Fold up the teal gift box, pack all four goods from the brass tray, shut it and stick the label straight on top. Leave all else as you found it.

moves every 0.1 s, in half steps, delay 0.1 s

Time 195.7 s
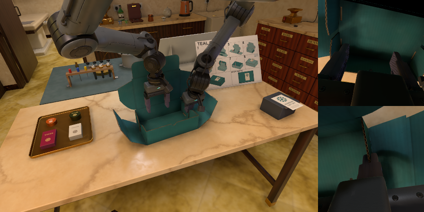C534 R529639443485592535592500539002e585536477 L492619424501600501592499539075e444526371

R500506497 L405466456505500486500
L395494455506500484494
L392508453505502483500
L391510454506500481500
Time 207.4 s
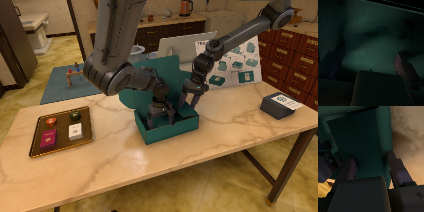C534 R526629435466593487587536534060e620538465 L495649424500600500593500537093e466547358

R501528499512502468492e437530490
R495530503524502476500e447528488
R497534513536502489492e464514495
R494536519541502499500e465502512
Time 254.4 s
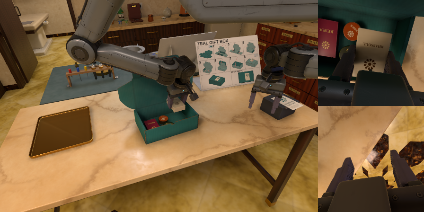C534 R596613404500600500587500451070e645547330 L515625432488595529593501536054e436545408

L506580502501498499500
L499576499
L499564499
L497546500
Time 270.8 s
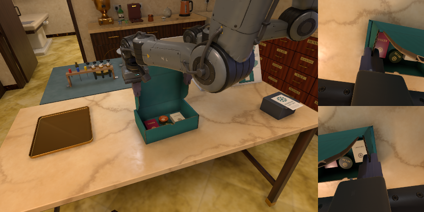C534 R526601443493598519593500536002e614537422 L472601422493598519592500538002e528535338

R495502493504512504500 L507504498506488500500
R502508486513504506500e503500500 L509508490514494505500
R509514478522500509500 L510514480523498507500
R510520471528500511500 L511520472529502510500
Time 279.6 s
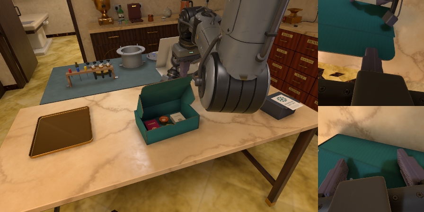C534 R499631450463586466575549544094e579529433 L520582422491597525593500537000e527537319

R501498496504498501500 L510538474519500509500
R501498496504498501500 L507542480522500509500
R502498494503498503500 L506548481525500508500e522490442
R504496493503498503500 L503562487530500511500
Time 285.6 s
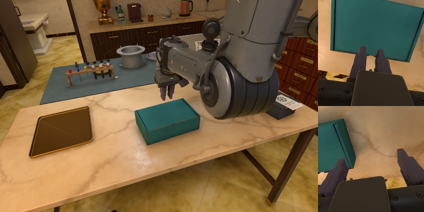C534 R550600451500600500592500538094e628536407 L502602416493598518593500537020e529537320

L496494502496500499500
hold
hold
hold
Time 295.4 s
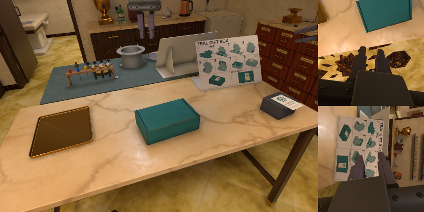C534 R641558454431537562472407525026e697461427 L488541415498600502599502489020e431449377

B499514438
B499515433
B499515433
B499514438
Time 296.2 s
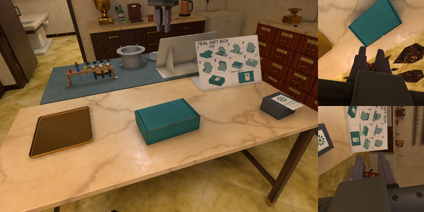C534 R660558418457537582483407533026e702461373 L503541434499600503589502455020e436449419

hold
hold
hold
hold
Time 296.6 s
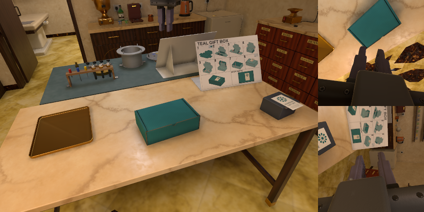C534 R661558416459537583483407533026e702461370 L504541435499600503588502453020e437449421

hold
R500502500 L500502500
R500508500e500508500 L500508500e500508500
R500518500e500518500 L500518500e500520500
R500530500e500530500 L500530500e500530500
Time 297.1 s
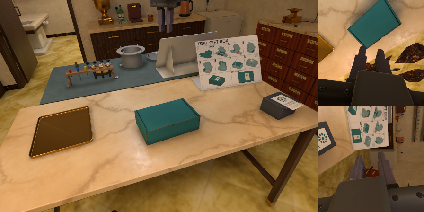C534 R661560416459537583483407533026e702462370 L504543435499600503588502453020e437450421

R500538500e500538500 L500538500e500536500
R500546500e499546501 L500544500e500542500
R500546500e499548501 L500546500e501544501
R499542499e499542501 L500542500e500540500
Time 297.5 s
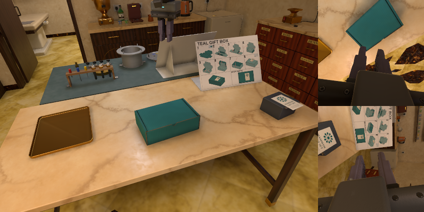C534 R661569416458537583483407533026e702470371 L504552435499600503588502453020e437458421

R500532500e500534500 L500534500e500534500
R500530500e500530500 L500530500e500532500
R500528500e500528500 L500528500e500528497
R500532500e500532500 L500532500e500530500
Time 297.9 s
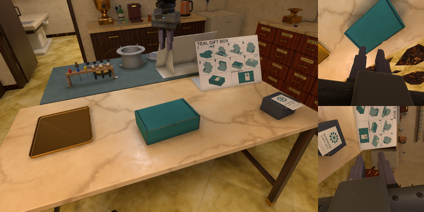C534 R661577416458537583483407533026e702479371 L504560435499600503588502453020e437466421

R501534501e500534500 L500534500e500534500
R500536500e500534500 L500536500e500536500
R500536500e500536500 L500536500e500536500
R500536500e500536500 L500536500e500536500
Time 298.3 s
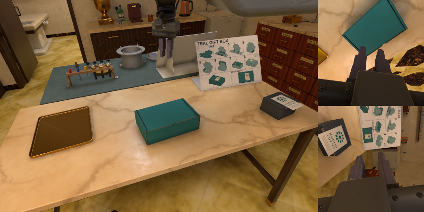C534 R661585416458537583483407533026e702486371 L504568435499600503588502453020e437473421

R500534500e500534500 L500534500e500534500
R500530500e500530500 L500532500e500532497
R500532500e500532500 L500532500e500532500
R500534500e500534500 L500532500e500534500
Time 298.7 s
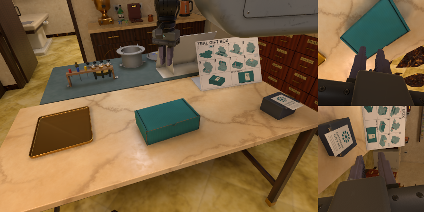C534 R661592416459537583483407533026e702494371 L504575435499600503588502453020e437481421

R500534500e500534500 L500532500e500534500
R500532500e501532499 L500532500e500532500
R500538500e500538500 L500540500e500538500
R500538500e500538500 L500540500e500540500
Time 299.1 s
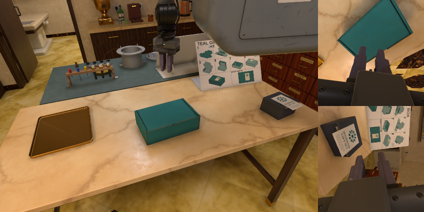C534 R661600416459537583483407533026e702501371 L504583435499600503588502453020e437488421

R500536500e500536500 L500536500e500536500
R500536500e500536500 L500534500e500536500
R500534500e500536500 L500534500e500536500
R500532500e501530499 L500532500e500532500
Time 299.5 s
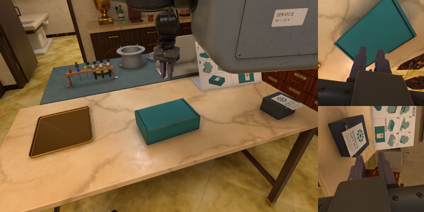C534 R661608416458537583483407533026e702510371 L504591435499600503588502453020e437497421

R500524500e501524496 L500524500e499528499
R500514500 L500514500
R500504500 L500504500
hold
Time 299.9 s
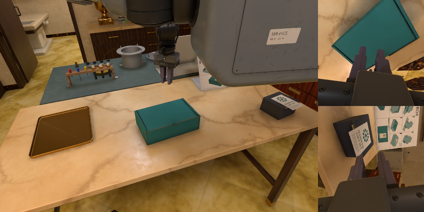C534 R661612416459537583483407533026e702515370 L504595435499600503588502453020e437503421

hold
hold
R496520504507502504500 L500500503
R492540509513502506500 Le501490501
R484552515517500507500 L499500501500502500500
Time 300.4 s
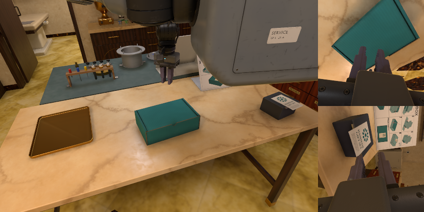C534 R661614417459535584484406531026e702519371 L504595435499600503588502453020e437503421

R486552522520500510500e471602490
R486552525520500510500e467596465
R490550518519502509500e463586457
R493542517516502509500e461578460
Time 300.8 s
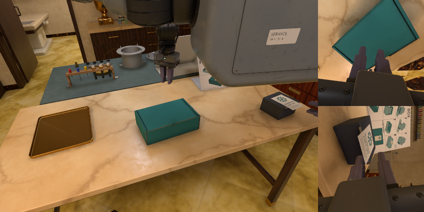C534 R657625421456519588491402517026e696540369 L504595436499600503588502452020e438501421

R497526513510502504500e472548475 L499500501
R500510506
R501502501500500500500
hold
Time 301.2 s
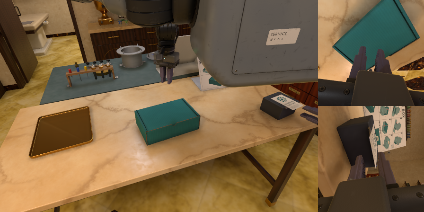C534 R656631424457510589495401509026e690551363 L504595436499600503588502452020e438501421

hold
R494500516500500500496
R488498532e503494500
R484498536e504494496
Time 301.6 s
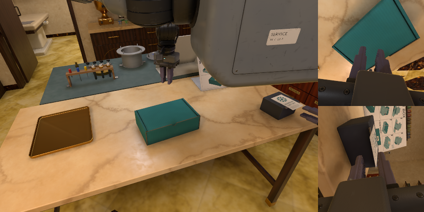C534 R656632425456510589496401509026e690551364 L504595436499600503588502453020e438501421

R483500531e503496497
R491500519
hold
hold
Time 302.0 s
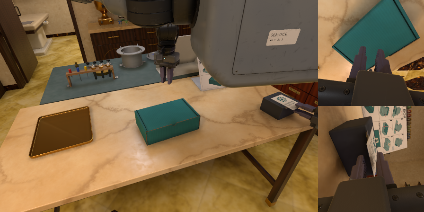C534 R653631431456510589496401509022e690551363 L504595436499600503588502452020e438502421

R500500500500500500478
hold
hold
hold
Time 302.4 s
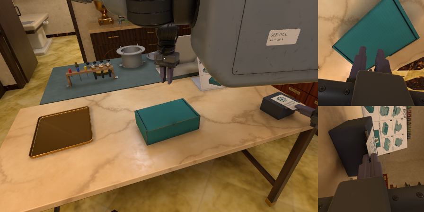C534 R653631431456510589496400509001e690551363 L504595436499600503588502452020e438502421

hold
hold
R500490497493500496500
R501470496487500494500e534438501
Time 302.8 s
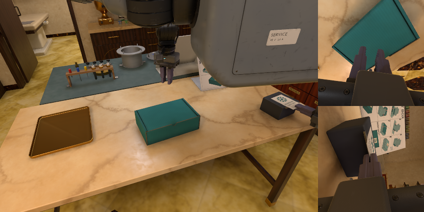C534 R653630431456509589496400508000e690551363 L504595436499600503588502453020e438502421

R505442491488500495500
R502426486490500496500
R477422487494500498500
R444432488499500499500
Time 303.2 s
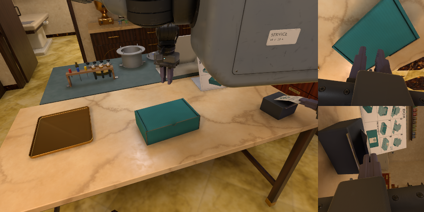C534 R653619430457518589492402516000e698535365 L504595436499600503588502452020e437502421

R414462485
R397488489501502501500
R390498491
R388498491503500503500
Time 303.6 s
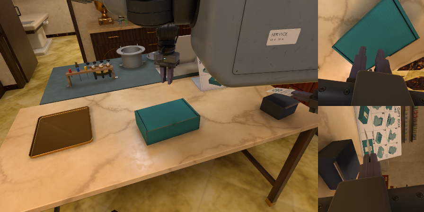C534 R636610427458519589492402517000e699531365 L504595436499600503588502453020e438502421

R390498491
R390500491503502500500
R390500491
R389500490e450578485
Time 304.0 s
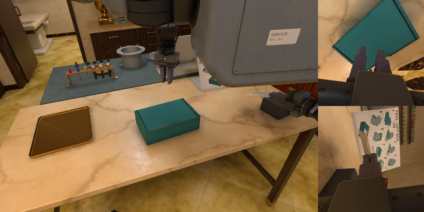C534 R612609425459516590493401515000e693546360 L504595436499600503588502453020e438502421

R392500489501500501500e443578486
R392498492503502503500
R390500491
R389500490
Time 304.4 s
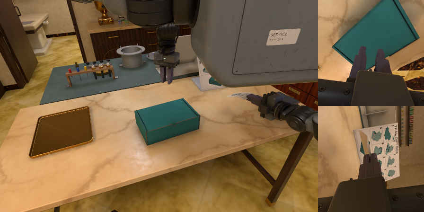C534 R587609422460515591494401514000e680564356 L504595436499600503588502453020e438502421

R390498491501500501500
R392498489501502501500
R392500489501502501500e402554487
R390500491e399546493
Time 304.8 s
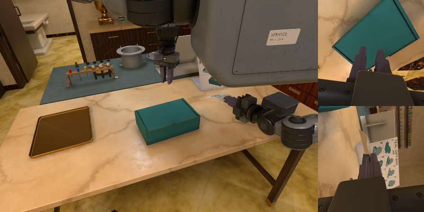C534 R563609420461514591495401513000e660579351 L504595436499600503588502453020e438502421

R390498491503500500500e396538491
R390498491
R392500489500502500500
R392500489501502501500 L500506500
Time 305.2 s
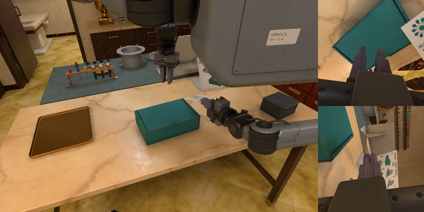C534 R538609418462512592495401511000e637587348 L504595436499600503588502453020e438502421

R393506494 L500532500e507506507
R401514500500500500500 L500560500e513520512
R434530514 L501570499
R470542522500500500500 L501564499
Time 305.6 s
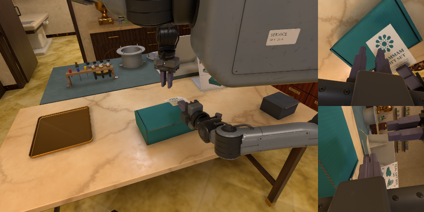C534 R514610416463511592496401510000e612589346 L504602436499600503588503452020e439504423

R494530516 L503538500
R500512506
hold
R500500500
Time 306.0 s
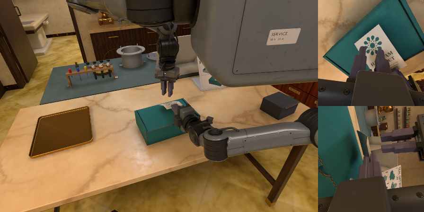C534 R510616419463510592496401510000e606589347 L504611436499600503588502453020e440509424

R500500500 L500504500
R501512499 L500520500
R501524499 L500538500
R501530499 L500548500
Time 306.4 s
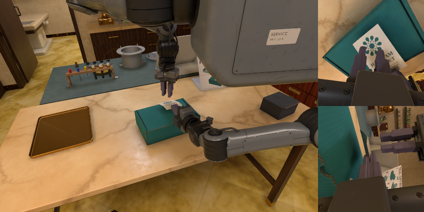C534 R510617419463511592496401510000e606589347 L504613436499600503588502453020e440511424

R501528496 L500550500
R501528493 L500546500e507524504
R502526491 L500542500e507518504
R502516494 L500534500
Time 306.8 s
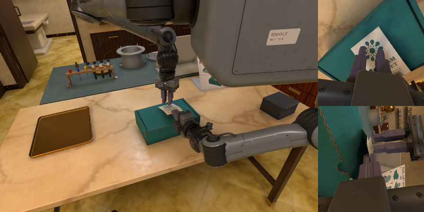C534 R511624418463510592496401510000e605588347 L504624436499600503588502453020e442517424

L500524500
L499518499
L497514497
hold
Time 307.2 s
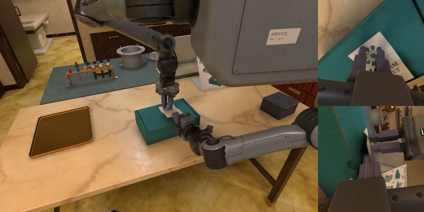C534 R511626418463511592496401510000e604588347 L504629436499600503588502452020e443520425

hold
R500498500500500500516
hold
hold
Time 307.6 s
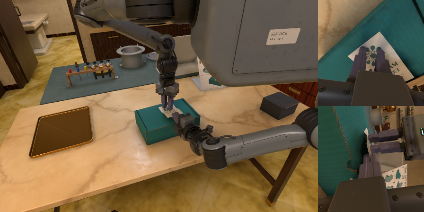C534 R511626418463511592496401511000e604588346 L504629436500600502588501452020e443520424

hold
hold
L499508499
R505500491
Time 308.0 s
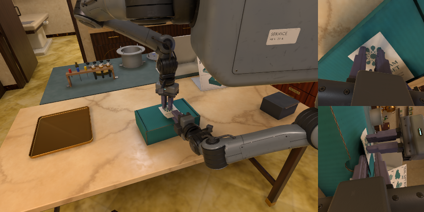C534 R511625418463511592496401510016e604588346 L504630436499600502588502452020e443520424

R510494477
R516488458500500500524
R522482445
R528470429e535496467
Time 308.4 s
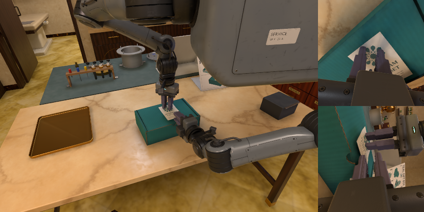C534 R513623412463511592496401510016e607588344 L504630436499600502588502452020e443520424

R533456414
R533452417e541484448
R527460433e532478446
R517476459e519484463
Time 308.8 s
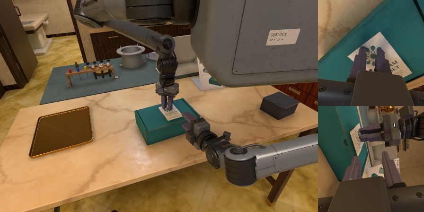C534 R520614394463511592496401511040e616585334 L504630436499600502588502452020e443520424

R506490484
hold
hold
hold
L501496493
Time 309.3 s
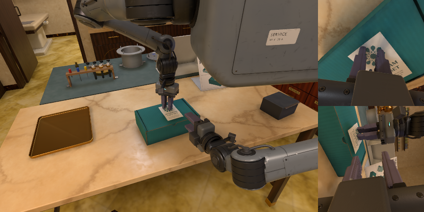C534 R522612391463511592496401510040e618583330 L504630436499600502588502452020e443520424

L503484487
L510486474
L516496464
L515508468
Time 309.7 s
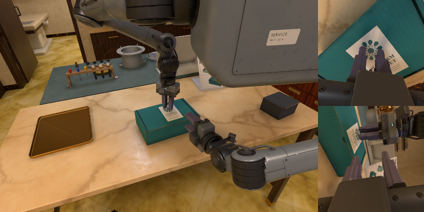C534 R522612391463511592496401510040e618583330 L505628432499600503588502453020e443520424

L509516478
L502516489
L500512497
L499508499
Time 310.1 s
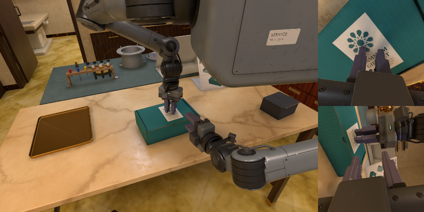C534 R522612391463511592496401510040e618583330 L507630427499600503588502452020e444523425

L499506499
L502496494e503492505
L505484486
L511484472
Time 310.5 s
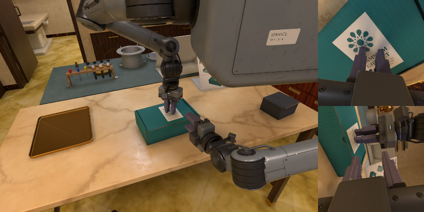C534 R522612391463511592496401510040e618583330 L507630427499600503588502453020e444522425

L515496462
L515510465
L511516478
L504516490
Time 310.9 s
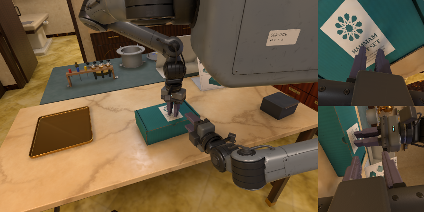C534 R522612391463511592496401510040e618583330 L510629420499600503588502453020e446524426

L498512496
hold
hold
hold
L497484500
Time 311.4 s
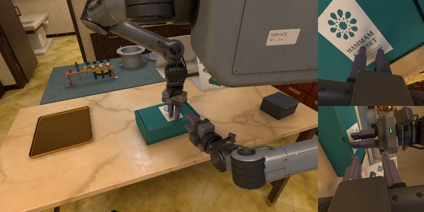C534 R522612391463511592496401510040e618583330 L511630418499600503588502452020e447525426

L493458502500498500540
L475434507e471450488
L453420511e450430472
L438414512
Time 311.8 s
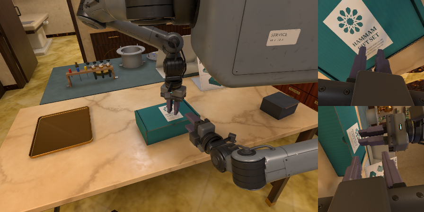C534 R522612391463511592496401510040e618583330 L508622419499600503588502453025e443519425

L437418511
L450436509
L465454506
L482476505
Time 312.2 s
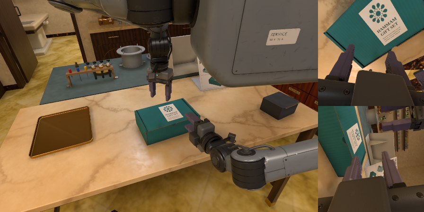C534 R522612391463511592496401510040e618583330 L495604421499600503588502453060e429506413

hold
L500500500
hold
hold
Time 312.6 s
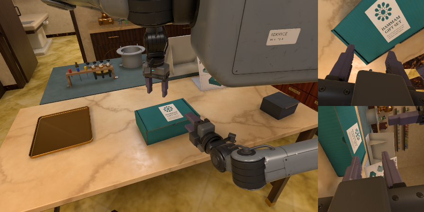C534 R522612391463511592496401510040e618583330 L493601422499600503588502453060e427504410

hold
hold
hold
hold
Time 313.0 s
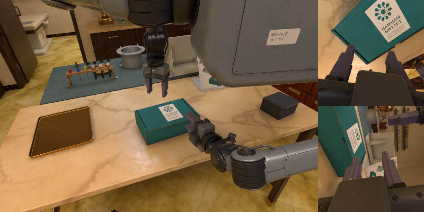C534 R522612391463511592496401510040e618583330 L493601422499600503588502453060e427504410

hold
